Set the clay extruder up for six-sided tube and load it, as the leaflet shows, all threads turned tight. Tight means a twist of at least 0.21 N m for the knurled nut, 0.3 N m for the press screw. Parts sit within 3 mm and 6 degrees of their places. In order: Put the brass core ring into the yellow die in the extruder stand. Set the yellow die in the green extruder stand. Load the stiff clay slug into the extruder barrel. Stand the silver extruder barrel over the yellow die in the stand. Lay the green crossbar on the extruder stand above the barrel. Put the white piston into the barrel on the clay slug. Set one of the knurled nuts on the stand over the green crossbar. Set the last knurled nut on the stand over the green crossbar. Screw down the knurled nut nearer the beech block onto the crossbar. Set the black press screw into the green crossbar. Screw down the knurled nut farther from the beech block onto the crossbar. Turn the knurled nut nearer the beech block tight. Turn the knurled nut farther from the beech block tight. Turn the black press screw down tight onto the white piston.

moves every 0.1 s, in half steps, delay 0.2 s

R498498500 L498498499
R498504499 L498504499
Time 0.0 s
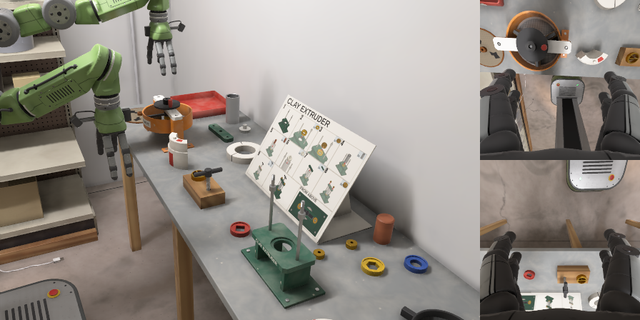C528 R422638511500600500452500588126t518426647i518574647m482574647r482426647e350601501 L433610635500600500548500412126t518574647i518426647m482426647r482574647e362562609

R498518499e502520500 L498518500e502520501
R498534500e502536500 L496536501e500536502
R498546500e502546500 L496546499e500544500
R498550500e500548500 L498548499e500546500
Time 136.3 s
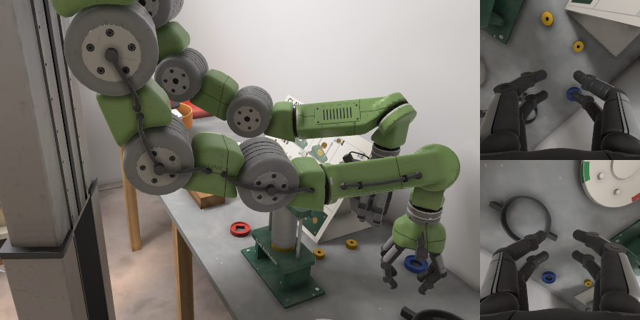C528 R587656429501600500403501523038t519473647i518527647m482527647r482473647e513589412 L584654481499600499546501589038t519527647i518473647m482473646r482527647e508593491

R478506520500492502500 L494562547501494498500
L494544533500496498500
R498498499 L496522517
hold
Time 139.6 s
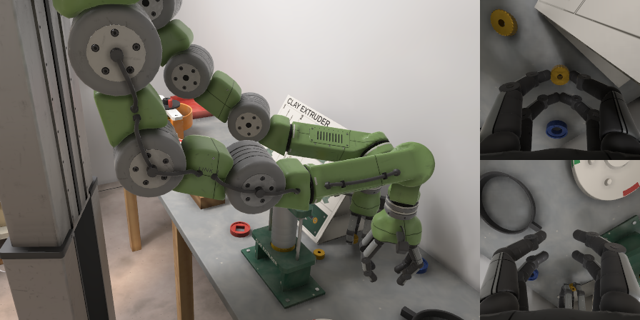C528 R581659437500600500401500514038t519473647i518527647m482527647r482473647e507592415 L583678494500600499541501591023t519519646i518480646m482494641r482506641e507599497

R495500503 L498392500
R486506524 L500392500
R475510548 L500392500
R463516572 L498392500
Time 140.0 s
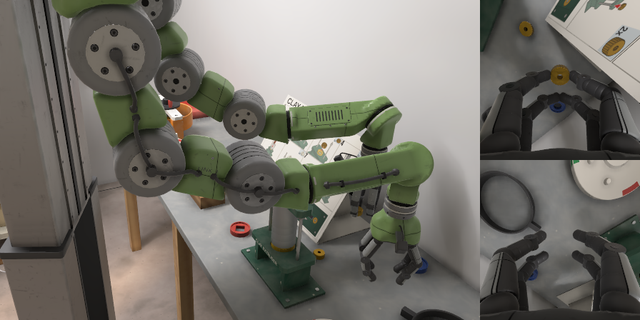C528 R581659438500600500401500514038t519473647i518527647m482527647r482473647e507592415 L583656494500600499541501591023t519519646i518480646m482494641r482506641e505598497

R456518586 L497392505500498502500
R454520593 L494396518500492502500
R454520594 L490402534500484502500
R452522593 L487416553500476502500
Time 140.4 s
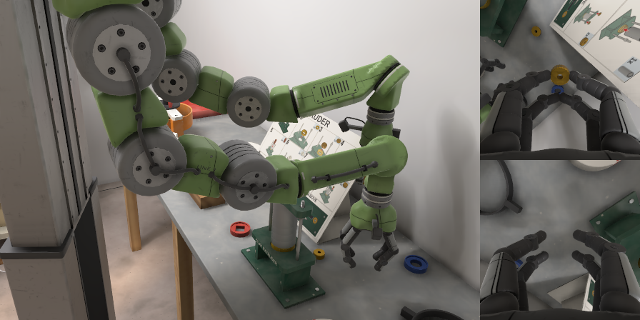C528 R573663454500600499401500514039t519473647i518527647m482527647r482473647e504594420 L583633495500600499540501592023t519519646i518480646m482494641r482506641e507590497

R453520591 L483430570500470502500
R453520591 L481448579500466502500
R456518586 L480464582500464502500
R466514569e500500523 L478478582500462502500e481442532
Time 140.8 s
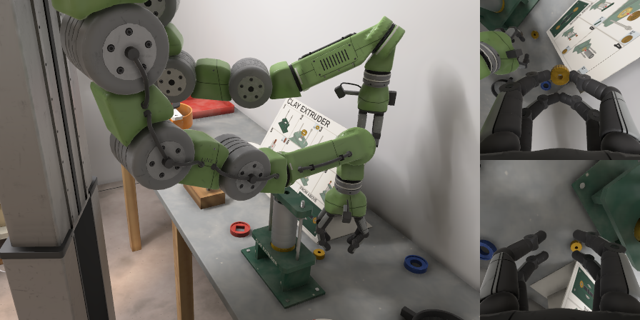C528 R563668475500600499401500514039t519473647i518527647m482527647r482473647e501595429 L580616507500600499521501598023t519519646i518480646m482494641r482506641e507580502

R475510548 L479486580500462502500e481448532
R484504525 L480492575502464500500e491480531
Re501502504 L479498578502464500500e496492532
L479500578502464500500
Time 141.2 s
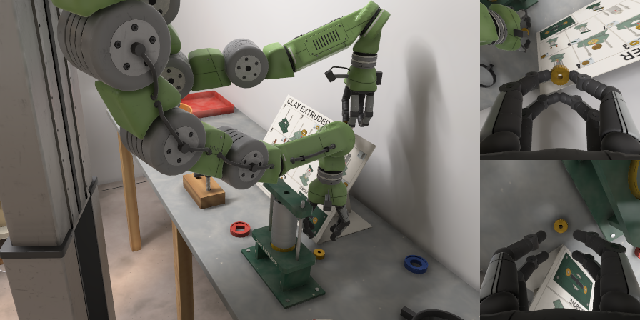C528 R556672489500600499401500514039t519473647i518527647m482527647r482473647e500595437 L576612526500600499493501600023t519519646i518480646m482494641r482506641e504571509

L480504575500464502500
Re502480501 L484506566500470502500
L486506551502478500500
L490502525502486500500
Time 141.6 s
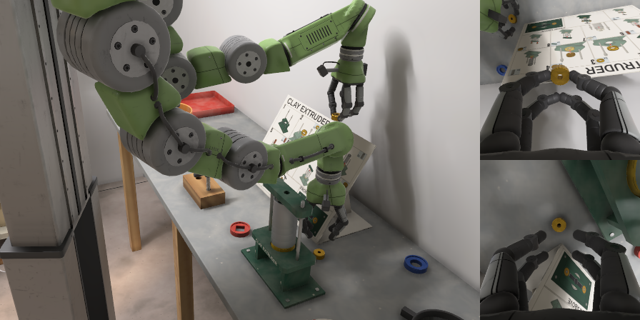C528 R556672489500600500401500514039t519473647i518527647m482527647r482473647e500596437 L572613543499600499467501594023t519519646i518480646m482494641r482506641e502571516

L495498503
L497498497
hold
hold
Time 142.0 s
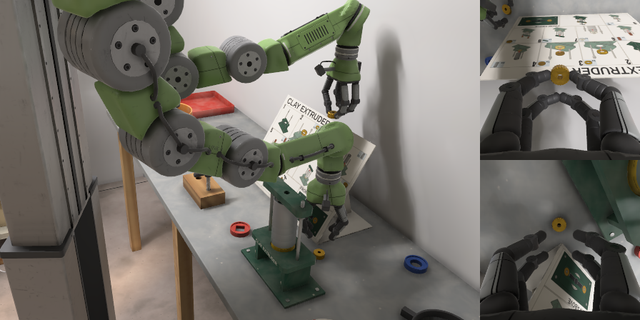C528 R556672489500600500401500514039t519473647i518527647m482527647r482473647e500594437 L570614548499600499459501591023t519519646i518480646m482494641r482506641e502571519

hold
hold
L497498497
hold
hold
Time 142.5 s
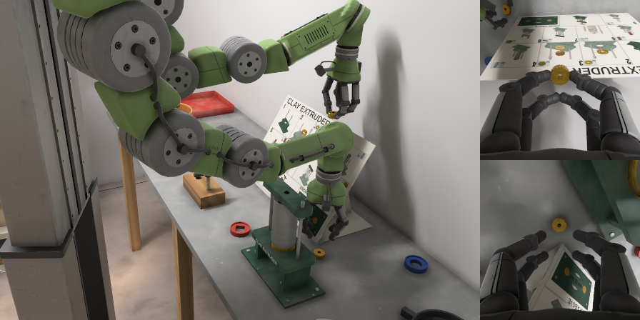C528 R556672489500600500401500514039t519473647i518527647m482527647r482473647e500594437 L571614548499600499459500591023t519519646i518480646m482494641r482506641e502572519

hold
R499516496
R501534496
R499546496
R499550496t500503500i500497500m500497500r500503500
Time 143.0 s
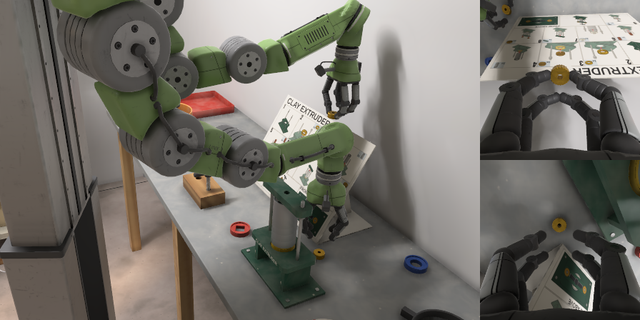C528 R556673489500600500401500514039t519473647i518527647m482527647r482473647e501595437 L570614548499600499459500591023t519519646i518480646m482494641r482506641e502572519

R497542497t500508500i500491500m500491500r500508500
R498526499t500512500i500487500m500488500r500512500
R497512497t500511500i500488500m500489500r500512500
R497502497t500503498i500493497m500495498r500505498
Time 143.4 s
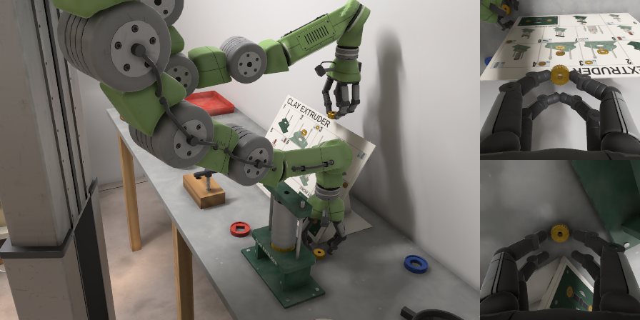C528 R556684488499600499401499514033t519476647i518525647m482524647r482475647e503594439 L571614548499600499459500591023t519519646i518480646m482494641r482506641e502572519

Rt500509495i500483492m500489494r500511494
Rt500515492i500475487m500482490r500517490
Rt500517493i500476489r500516492
Rt500518493i500475490m500488495r500511496
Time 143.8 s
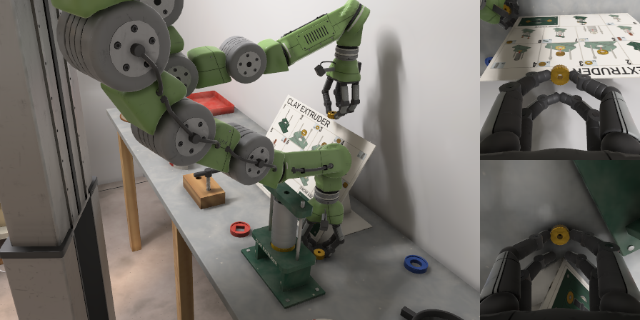C528 R556685488500600500401500514025t519480646i518520647m482513645r482487645e503594440 L570614548499600499459500591023t519519646i518480646m482494641r482506641e502572519

Rm500491496
hold
hold
hold
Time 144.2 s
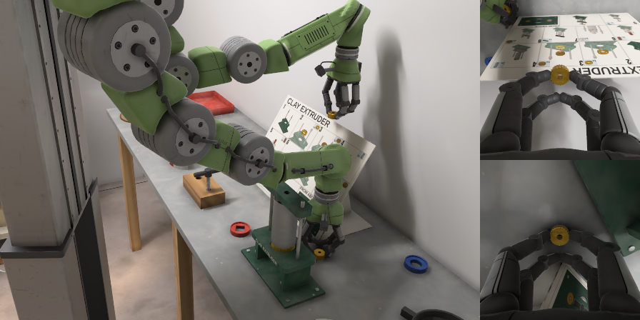C528 R556685488500600500401500514023t519480646i518520646m482505641r482494641e503595440 L571614548499600499459500591023t519519646i518480646m482494641r482506641e502572519

hold
hold
R499500496
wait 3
R502478491500498500500
R508458483500494500500
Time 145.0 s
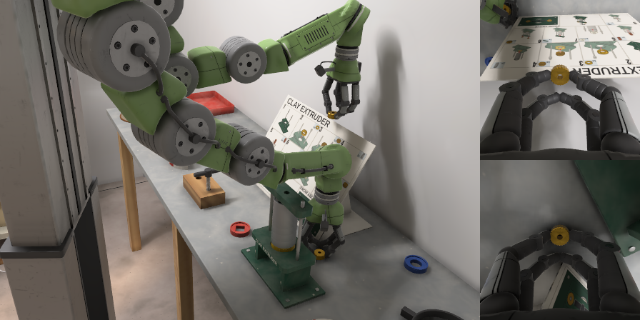C528 R556685488500600500401500514023t519481646i518520646m482506641r482494642e503594440 L571614548499600499459500591023t519519646i518480646m482494641r482506641e502572519

R523444461502486500500
R533438438500480500500
R535438421500474500500
R531440413500470500500
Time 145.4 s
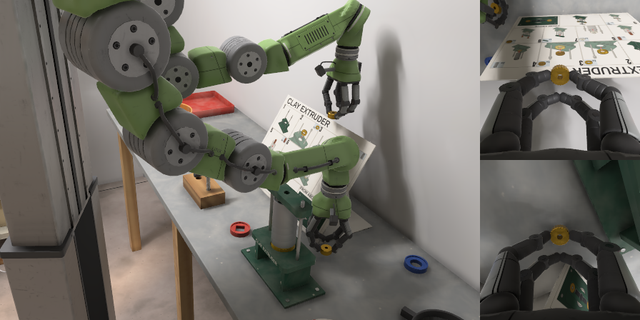C528 R560677482500600500400500506023t519481646i518520646m482506641r482494642e502596435 L571614548499600499459501591023t519519646i518480646m482494641r482506641e502572519

R522444410498470500500
R515444407498470500500
R506446403498468500500
R498448403498468500500
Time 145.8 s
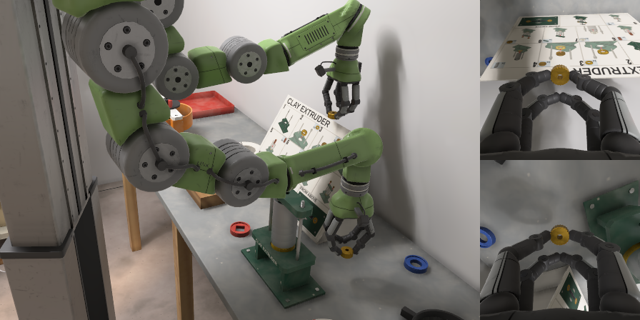C528 R566664464500600500401500485023t519481646i518520646m482506641r482494642e500596425 L571614548499600499459500591023t519519646i518480646m482494641r482506641e502572519

R492450403498468500500
R489452402498468500500
R487452400500468500500
R485452401498468500500
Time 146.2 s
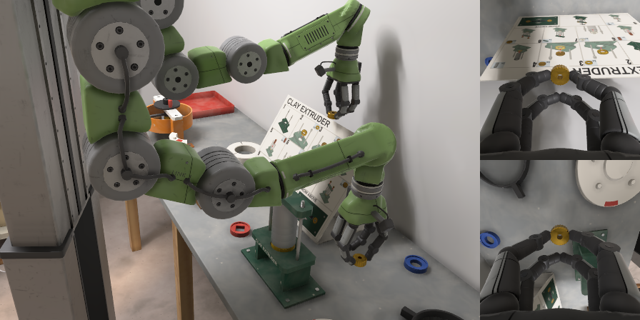C528 R566653443500600500408500462023t519481646i518520646m482506641r482494642e495596415 L571614548499600499459501591023t519519646i518480646m482494641r482506641e502572519

R485454401498466500500
R485454403499466502500
R488454404499468502500
R490456405498470500500
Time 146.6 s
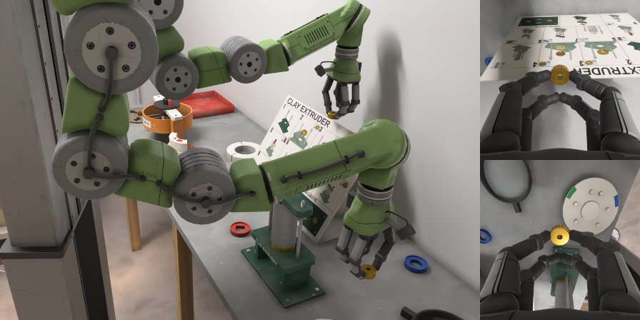C528 R563642421501600501420501440023t519481646i518520646m482506641r482494642e488592407 L571614548499600499459501591023t519519646i518480646m482494641r482506641e502572519

R494466421498474500500
R498474445498482500500
R501486471498490500500
R499496490
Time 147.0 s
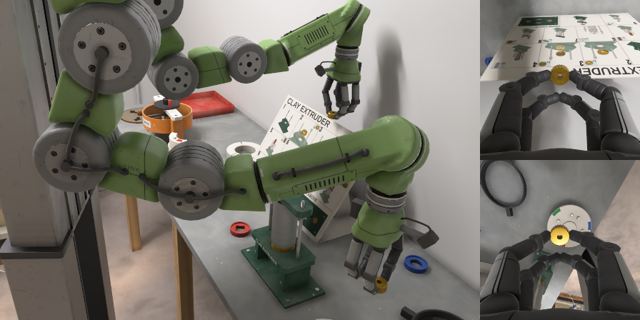C528 R562634403500600501434501425023t519481646i518520646m482506641r482494642e485587401 L570614548499600499459500591023t519519646i518480646m482494641r482506641e502572519

hold
hold
hold
hold
